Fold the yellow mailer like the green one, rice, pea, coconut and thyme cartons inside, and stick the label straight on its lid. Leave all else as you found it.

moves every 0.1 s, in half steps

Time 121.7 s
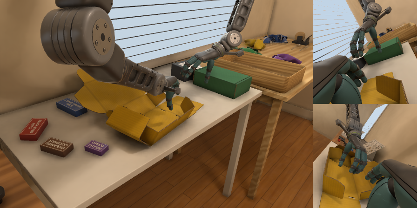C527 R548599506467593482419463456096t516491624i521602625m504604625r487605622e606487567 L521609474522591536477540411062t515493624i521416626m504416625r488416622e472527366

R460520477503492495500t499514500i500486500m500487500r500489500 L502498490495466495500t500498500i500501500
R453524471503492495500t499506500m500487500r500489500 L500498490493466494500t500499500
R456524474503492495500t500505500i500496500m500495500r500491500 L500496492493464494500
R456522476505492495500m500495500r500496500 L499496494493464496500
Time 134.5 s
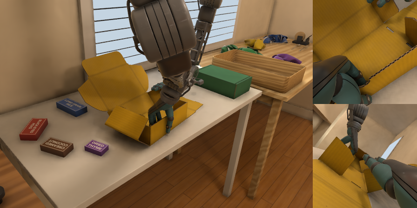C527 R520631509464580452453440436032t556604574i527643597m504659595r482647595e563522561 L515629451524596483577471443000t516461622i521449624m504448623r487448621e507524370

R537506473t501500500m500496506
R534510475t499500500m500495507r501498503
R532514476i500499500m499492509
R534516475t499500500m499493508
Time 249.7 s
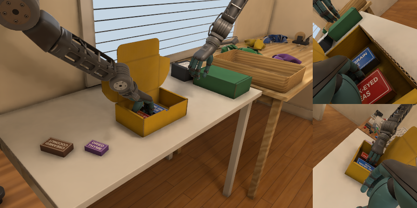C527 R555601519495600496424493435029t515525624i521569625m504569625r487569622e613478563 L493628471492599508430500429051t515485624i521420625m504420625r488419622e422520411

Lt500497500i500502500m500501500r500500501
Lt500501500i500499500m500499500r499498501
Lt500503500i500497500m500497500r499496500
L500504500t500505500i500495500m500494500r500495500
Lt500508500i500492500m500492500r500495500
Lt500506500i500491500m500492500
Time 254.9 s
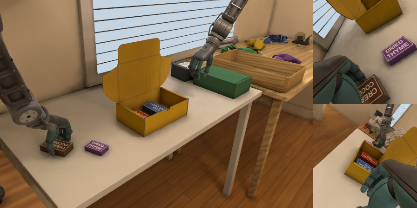C527 R555601519495600496424493435029t515525624i521569625m504569625r487569622e613478563 L429629422490599504467500406046t515484624i521423625m504423625r487423622e430500359

L500484500t501487498i499508499m500504499
L500468500m500505499
L500452500r500503499
L500444500t500487498i500508499
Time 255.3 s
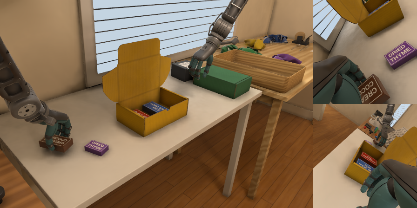C527 R555601519495600496424493435029t515525624i521569625m504569625r487569622e613478563 L429623422489599504467500406045t516484624i521423625m504424625r487424622e429495357

L500458500
hold
hold
hold
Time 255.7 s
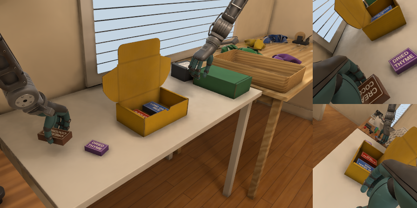C527 R555601519495600496424493435029t515525624i521569625m504569625r487569622e613478563 L429618422490599504467500406045t516484624i521424625m504424625r487424621e427490355

L537490518500504500500
L574482535500508500500
L593478545500510500500
L588476546500510500500
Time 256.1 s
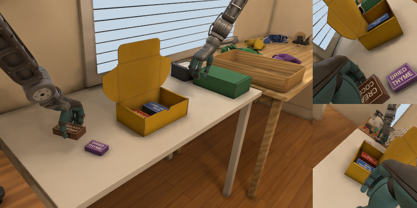C527 R555601519495600496424494435029t515525624i521569625m504569625r487569622e613478563 L441615428490599504462500407045t516484624i521424625m504424625r487424621e427491356

L585476551500510500500t498487498m500503500r500501500
L584478555500512498500
L581478559500512498500e472524545
L579478560500512500500e475530550
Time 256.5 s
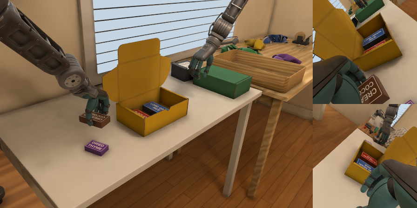C527 R555601519495600496424494435029t515525624i521569625m504569625r487569622e613478563 L459610439490599505455500411045t514484624i521424625m504423625r487423622e422494362

L576478564500512500500e481536551
L578480564498512498500
L575484567500514500500
L575486569500514500500
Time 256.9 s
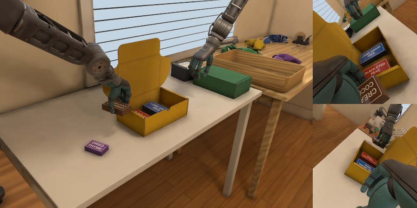C527 R555601519495600496424493435029t515525624i521569625m504569625r487569622e613478563 L475606453490599506447500415045t514484624i521424625m504423625r487423622e419503374

L575488569500514500500
L573490569500514500500t501487498
L573496567500514500500
L576500566500514498500e515550589
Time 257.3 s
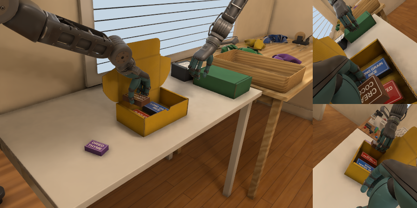C527 R555601519495600496424494435029t515525624i521569625m504569625r487569622e613478564 L491604467491599507438500421045t514484624i521424625m504423625r487423622e420514390

L578504564500514498500e521546591
L577508560500514500500e530544588
L569524552500512500500e537540576
L550540544500508500500e537534563
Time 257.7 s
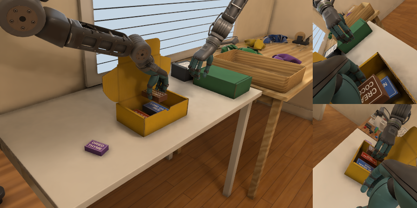C527 R555601519495600496424494435029t515525624i521569625m504569625r487569622e613478563 L507607480492599507431500428045t515484624i521424625m504423625r487423622e426524408

L515560534500506500500
L488572526
L483562515
L493540505
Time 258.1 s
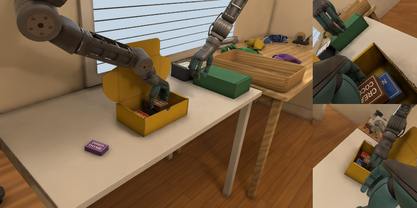C527 R555601519495600496424494435029t515525624i521569625m504569625r487569622e613478563 L508620486492599507429500429045t515484624i521424625m504423625r487423622e431528416

L500518500
hold
L498506498
hold
Lt501490499i500505499
Lt500497500i500502500m500501500r500501500
Lt500501500i500499500m500499500r500499500
Lt500503500i500497500m500496500r500496500
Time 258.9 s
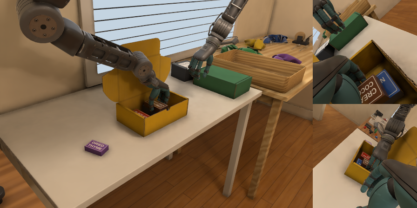C527 R555601519495600496424493435029t515525624i521569625m504569625r487569622e613478563 L508621486493599508429500429047t514485624i521424625m504423625r487424621e432528416

Lt500504500i500494500m500494500r500494500
Lt500507500i500491501m500493500r500492500
Lt501505500i500489501
Lt501502500i500489501
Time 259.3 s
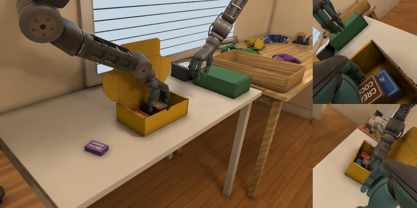C527 R555601519495600496424493435029t515525624i521569625m504569625r487569622e613478563 L508621486493599508429501429058t515492624i521421625m504416625r487415621e432528416

L500506500500498502500i501489500
Li501497500
L500494500i500502500
L498458500i500504500
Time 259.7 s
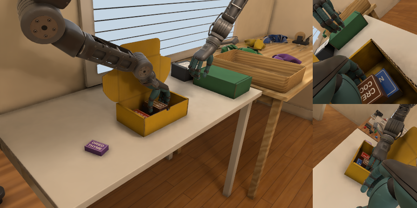C527 R555601519495600496424493435029t515525624i521569625m504569625r487569622e613478564 L508622486492599508430500429063t515491624i521412625m504415625r487415621e433529415

L497424497t500501500i500502500m500498500r500498500
L484426480500498500500
L468448460500494500500m500499500e461470453
L452472438500490500500e466466429
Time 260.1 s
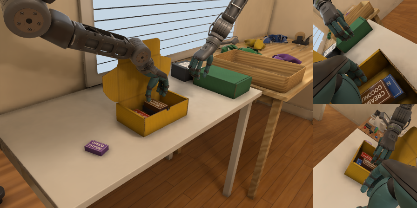C527 R555601519495600496424493435029t515525624i521569625m504569625r487569622e613478563 L505608482492599508431500428063t515492624i521414625m504414625r487413621e425523409

L440486430500488500500
L436494425500488500500
L436496425500488500500
L437498423500488500500
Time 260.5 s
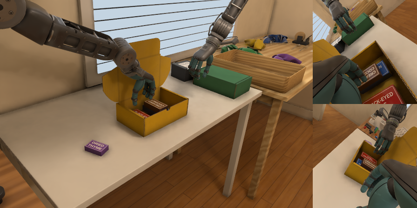C527 R555601519495600496424493435029t515525624i521569625m504569625r487569622e613478563 L491606467491599507438500422064t515492624i521414625m504414625r487413621e421515390

L436500425500488500500
L436504425500488500500
L436506425500488500500
L436508425500488500500
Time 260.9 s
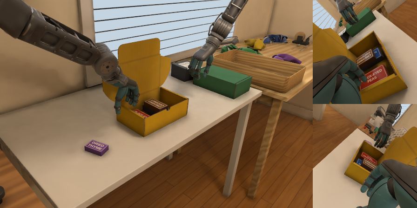C527 R555601519495600496424493435029t515525624i521569625m504569625r487569622e613478563 L478607450491599506445500417064t515492624i521414625m504414625r487413621e421504372

L436512425500488500500
L436516425500488500500
L438518427500488500500
L446520437500490500500
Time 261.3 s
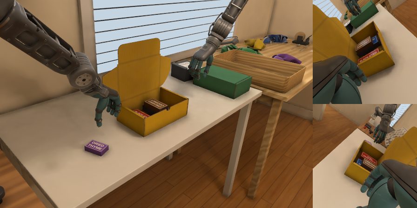C527 R555601519495600496424493435029t515525624i521569625m504569625r487569622e613478563 L464610435491599506452501412064t515492624i521414625m504414625r487413621e425494360

L454520447500492500500
L462518457500494502500
L477512473500496502500
hold
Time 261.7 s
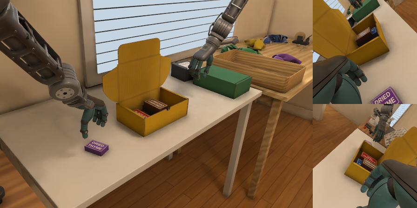C527 R555601519495600496424493435029t515525624i521569625m504569625r487569622e613478563 L456613425490599505457500410064t515492624i521414625m504414625r487413621e430491353

L498500502
hold
hold
L504506499t500498500i500501500m500501500r500502500
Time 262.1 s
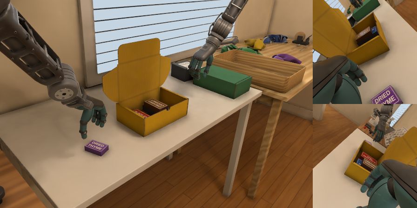C527 R555601519495600496424493435029t515525624i521569625m504569625r487569622e613478563 L456614425490599505457500410063t515492624i521414625m504414625r487413621e430491353

L517542496t500496500r500504500
L529576490500498500500t500492500i500504500m500502500r500506500
L526576491t500495500i500505500m500505500r500505500
L510554494i500505500m500505500
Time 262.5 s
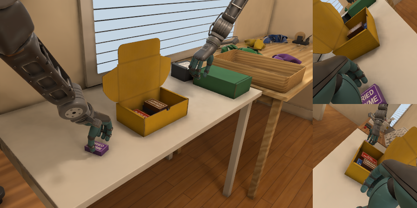C527 R555601519495600496424494435029t515525624i521569625m504569625r487569622e613478563 L461627423490599505458500409053t515486624i521418625m504417625r487419621e439501353

L496528499i500501500m500501500
Lt500494500i500503500m500501500
Lt500501500i500501500
Lt500497500i500503500m500503500r500506500
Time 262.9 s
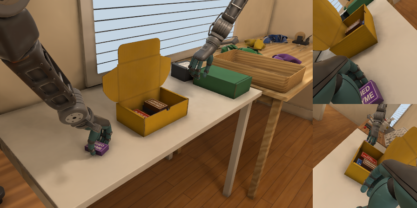C527 R555601519495600496424493435029t515525624i521569625m504569625r487569622e613478563 L460629423490599505458500409049t515484624i521421625m504419625r487420621e441504354

Lt500497500i500505500m500505500r500505500
Li500505500m500505500r500505500
Lt500496500i500505500m500505500r500505500
Lt500497500i500505500m500505500r500505500
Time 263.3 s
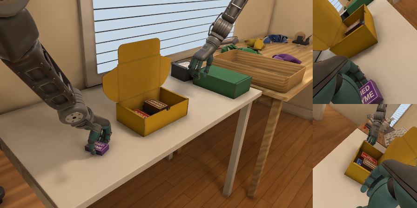C527 R555601519495600496424493435029t515525624i521569625m504569625r487569622e613478563 L460629423490599505458500409040t515481624i521426626m504425625r487427622e441504354

Lt500501500i500501500m500505500r500505500
Lm500505500r500499500
Lt500497500i500503500m500500499r501500500
Lt500490499i500506499m500500499r501501500
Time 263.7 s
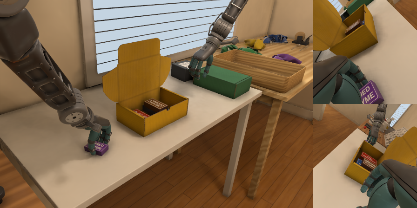C527 R555601519495600496424493435029t515525624i521569625m504569625r487569622e613478563 L460629423490599505458500409040t516482625i521427626m504428625r488428622e441504354

Lt500485497i500508498m500501499
L500498500m500503499
L500486500t500486497i499508498m500504499r500502499
L500470500r500503499
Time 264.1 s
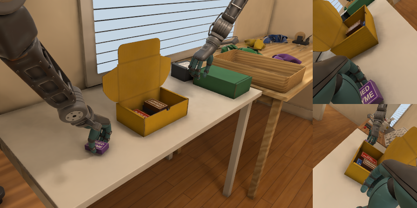C527 R555601519495600496424493435029t515525624i521569625m504569625r487569622e613478563 L460627423490599505458500409037t515480624i521428625m504428625r488428622e441503353

L498452500
L500444500i500509499r500502500
L502460498
hold
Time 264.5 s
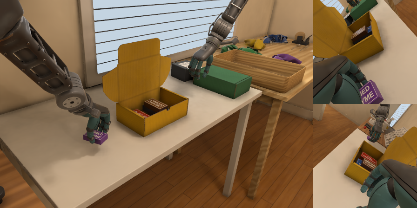C527 R555601519495600496424493435029t515525624i521569625m504569625r487569622e613478563 L460618423490599505458500409037t515480624i521428626m504428625r488428622e436496351

hold
hold
L517484524500506500500
L538466549500510500500
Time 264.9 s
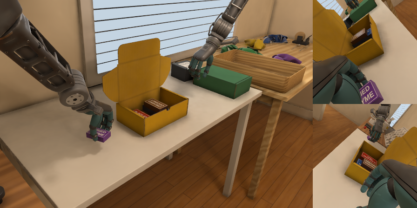C527 R555601519495600496424493435029t515525624i521569625m504569625r487569622e613478563 L463616427490599505455500411037t515480624i521428626m504428625r488429622e434496353

L546460561500512500500
L551466558498514498500
L551470558498514498500
L550474562500514500500
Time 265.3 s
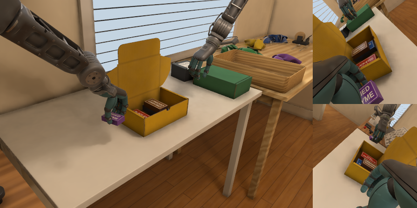C527 R555601519495600496424493435029t515525624i521569625m504569625r487569622e613478563 L473609440491599506447500415037t515480624i521428626m504428625r488429622e424498363

L553480559500514500500
L552484560500514500500
L550488562500514500500
L550492562500514500500
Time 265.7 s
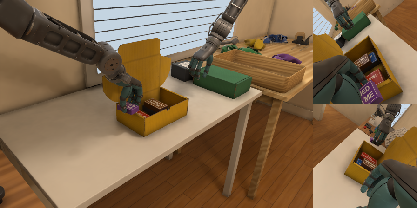C527 R555601519495600496424494435029t515525624i521569625m504569625r487569622e613478563 L484605453491599507438500421037t515480624i521428626m504428625r488429622e421506374

L550498562500514500500
L548504562500514500500
L543516558500512498500
L532530552500510498500
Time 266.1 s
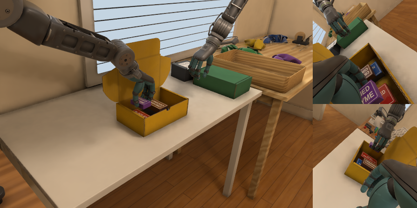C527 R555601519495600496424494435029t515525624i521569625m504569625r487569622e613478563 L494607465492599507431500428037t515480624i521428626m504428625r488429622e421515389

L508556541500506500500
L485578530
L482570517
L490546506
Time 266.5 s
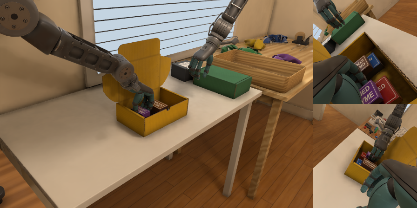C527 R555601519495600496424494435029t515525624i521569625m504569625r487569622e613478563 L493621471492599507430500429037t515480624i521428626m504428625r488429622e425521398

L498522500
hold
hold
Rt503502500i500503500
Rt524511499i501519501m500511503r500504501
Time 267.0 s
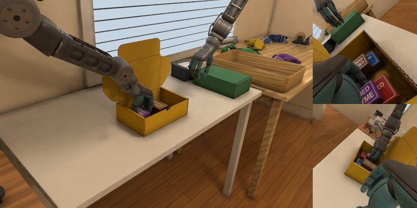C527 R555601519495600496424493435029t516525624i521569625m504569625r487569622e613478563 L493622471493599508430500429037t515480624i521428626m504428625r488429622e425522398

Rt545532487i503543495m500536504r499520503
Rt547550471i505561479m500565491r497550495
Rt524559458i504548476m501562481r496561481
Rt495550461m501539480r496551473
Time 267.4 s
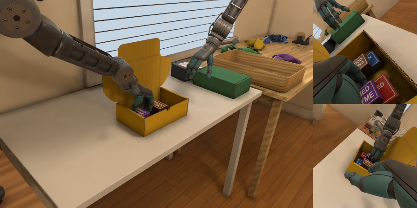C527 R555601519495600496424493435042t571574598i525631610m504632620r484618618e613478563 L493622471493599508430500429037t515480624i521428626m504428625r488429622e426522398

Rt487529477i501509492m501517487
Rt489512491i501507493m500510491 Lm501502500r500503499
Rt494504498m500507492
R500496498500502502500m500504495 Lt500493499i500504499m500501500r500501500
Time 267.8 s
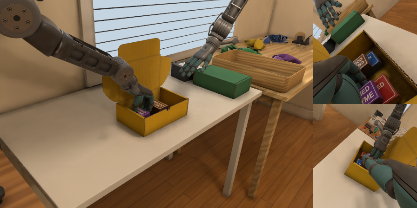C527 R555601519495600496424493435029t557603575i527643598m504652604r482645598e613478563 L493622471493599508430500429037t515480624i521429626m504428625r488429621e425522398

R497490495499504506500t498501501 Lt500499500i500501500m499500500r500500501
R495484495498504508500t499500500i500500499 Lt500502500i500498500m499498500r500498500
R495482497500504508500t500500499e513490488 Lt500504500i500496500m500496500r500496500
R495482497500506508500e510488492 Lt500507500i500490500m500493500r500490500
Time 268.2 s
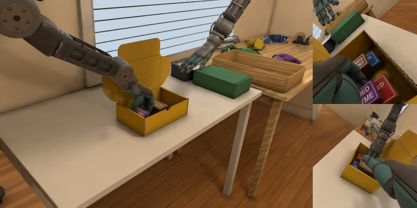C527 R554598518490599495423489438030t557603575i527643597m504653602r482645598e616477561 L493622471493599508430500429041t515483624i521428625m503426625r487427622e426522398

R493482494500506508500t500501500e510490492 Lt500507500i500489500m500494500
R493480492498504508500t499501500e502488502 Lt500502500i500488500m500496500
R495482493498504508500t499501500e491488514 Li500496500
R491480494500506508500t501500500e483486523 L500490500i500501500
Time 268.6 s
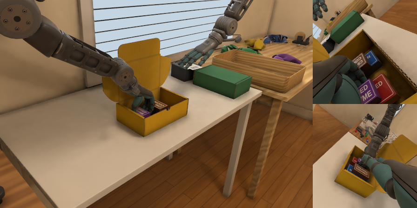C527 R552594517484599495421484441029t556604574i527643597m504653602r482645598e616474561 L493623471492599508430500429055t515488624i521416625m503420625r487419622e426522398

R490476492500508510500e478486526 L500476500i500503500
R490474492501510513500t499500500e478484526 L500464500
R489472494501510513500t499500500e484486519 L500460500
R489472494501510513500e489488514 L500460500i500501500r500501500
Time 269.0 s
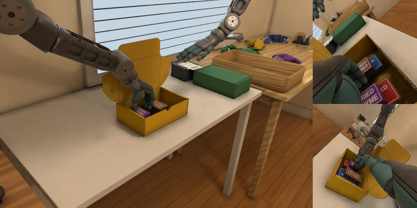C527 R549589515476597497419478446029t555604574i527643597m504653602r482645598e612471566 L493616471492599508430500429053t515487624i521419625m504420625r487418622e423519397

R483464486501514516500e489490512 L497456497502498498500
R474448480501520523500e490494510 L490450492508494493500
R465440474503526525500e498496502 L483456486515488489500
R464438470503528525500 L477472483520484484500
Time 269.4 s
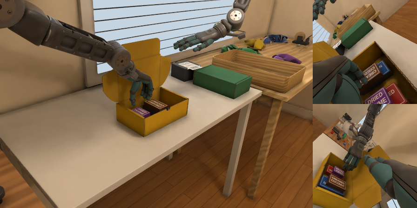C527 R544578512462592502416466458029t555604574i527643597m504653602r482645598e610470568 L491607469496599513433507426053t515487624i521419625m504420625r487419622e421515389

R460442469501532523500 L478484481522480482500
R454448467500534518500e530530464 L476490480524480483500
R448454464499534516500e533544454 L480494481524480483500
R442462465496534511500e532554446 L481496486522482484500
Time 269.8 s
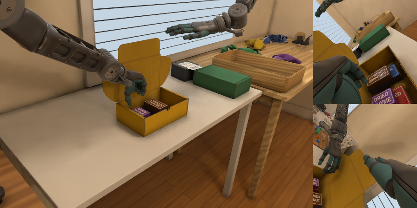C527 R534567505451586513414454478029t555604574i527643597m504653602r482645598e616475561 L486604466506595529447528420053t515487624i521419625m504420625r487419622e431512370

R441476463490536506500e530568437 L482498488522480484500
R434488463485534501500e526576426 L484498490522480482500
R434502465478530497500 L486502489522480482500
R435512470475526494500 L485502495524478485500
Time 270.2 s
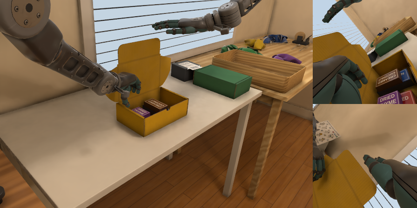C527 R520564498454587516412453505029t555604574i527643597m504653602r482645598e622490546 L483603464513589545463546419053t515487624i521420625m504420625r487419622e447513358

R438522474471522494500 L488504497524478485500
R442530477467518493500 L488506497522480482500
R456524484474510496500 L490506500517484487500
R479510493488504499500
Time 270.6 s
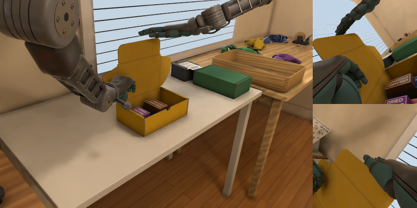C527 R509569492459591504412460526029t555604574i527643597m504653602r482645598e621503533 L480604463515579559480561424053t515487624i521420625m504420625r487419622e459516356

hold
hold
R502502500 L498500502
R508516493 L492500509
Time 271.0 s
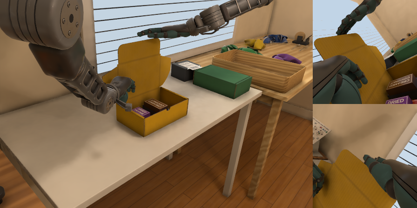C527 R508570492459591502412460526029t555604574i527643597m504653602r482645598e621503532 L480604463514579560481562424053t515487624i521420625m504420625r487419622e460517356

R516532485 L484498517
R527542471507500508500 L487498514
R537546463515500516500i500499501 L495500505
R537556463522500521500i500497504
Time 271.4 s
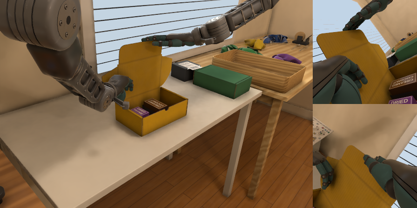C527 R513576487453588507415453524032t555604574i526647591m504654600r482647595e621505528 L478604466514579560480562424053t515487624i521420625m504420625r488421622e458517357

R531570472524500522500i500495507 Lr499498499
R517582485524500522500m500498502
R506590499524500520500i500492511m499496506r499496505
R489584512524500520500m499496505r499495506e448560474
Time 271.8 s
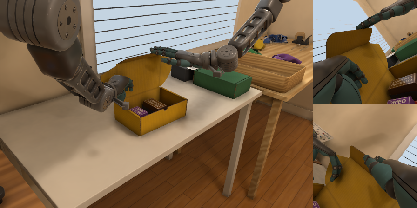C527 R516590484437574523427433513032t555604574i527647592m505655600r483647595e615515521 L478604466514579560480562424053t515487624i521420625m504420625r487419621e458517357

R484576519522502519500m499497504r499496505e442558477 Lr500500501
R476568526524502522500r500498502
R474560527524502522500i499495506m500500501r500500499
R474544527520500519500r500501499
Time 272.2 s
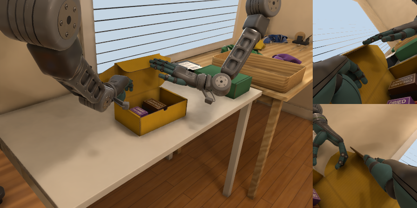C527 R512603488425556535440420500030t555604574i528644596m504653603r482644598e602527516 L478604466514579560481562424053t515487624i521420625m504420625r487419622e458517357

R481528520514500511500m500500499r501500500
R497496503500500498500i499496504m500500499
R515466487489500485500 L501500496t500506500i500494500m500494500r500494500
R525448479482500480500i499496504 L500496482t500507500i500492500m500492500r500493500
